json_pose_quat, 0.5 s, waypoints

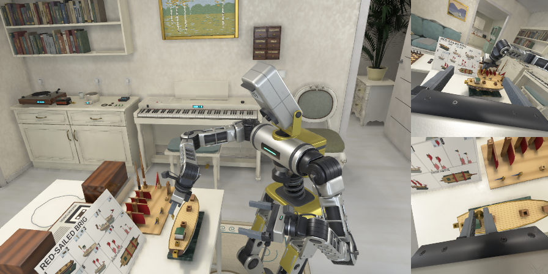R 523 -103 972, 33 -26 -91, -60 -80 1, 18. L 374 218 1103, 62 -78 -7, -77 -62 13, 110. Base. Camera 808 814 1725, -40 -81 -42, -89 46 -4
{"right": {"position": [0.523, -0.103, 0.972], "rotation": [0.075, 0.926, -0.309, 0.203], "gripper": 0.018}, "left": {"position": [0.374, 0.218, 1.103], "rotation": [0.337, 0.678, -0.276, 0.592], "gripper": 0.110}, "base": [0.000, 0.000, 0.000]}

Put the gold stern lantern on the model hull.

{"right": {"position": [0.542, -0.021, 0.939], "rotation": [0.073, 0.926, -0.308, 0.205], "gripper": 0.000}, "left": {"rotation": [0.338, 0.677, -0.276, 0.592]}}
